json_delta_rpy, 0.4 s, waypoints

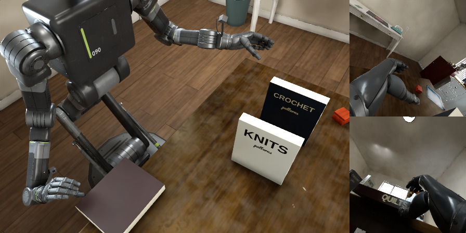R 207 -351 35, 89 46 -7, 8 -1 100, 62, tips 15 8 124, 21 85 125, 4 85 125, -12 86 122, -27 88 109. L 461 431 242, 97 0 -24, 0 -100 0, 91, tips 15 7 125, 21 -100 126, 4 -100 126, -13 -100 121, -28 -100 105. Camera 758 -452 887, -43 49 -76, 79 62 -5

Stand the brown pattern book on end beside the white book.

{"right": {"position": {"x": 8.6, "y": 0.2, "z": -13.6}, "rotation": {"roll": -0.5, "pitch": -4.4, "yaw": -0.5}, "thumb": {"thumb_x": 0.1, "thumb_y": -0.3, "thumb_z": 0.0}, "index": {"index_x": 0.0, "index_y": 0.2, "index_z": 0.0}, "middle": {"middle_x": 0.0, "middle_y": 0.2, "middle_z": 0.0}, "ring": {"ring_x": 0.0, "ring_y": -0.2, "ring_z": 0.0}, "little": {"little_x": -0.1, "little_y": 0.4, "little_z": 0.5}}, "left": {"position": {"x": -0.1, "y": 0.1, "z": 0.1}, "rotation": {"roll": 0.0, "pitch": -0.1, "yaw": 0.0}, "thumb": {"thumb_x": 0.1, "thumb_y": -0.1, "thumb_z": 0.0}, "middle": {"middle_x": 0.0, "middle_y": 0.2, "middle_z": 0.0}, "little": {"little_x": 0.0, "little_y": -0.1, "little_z": 0.2}}}
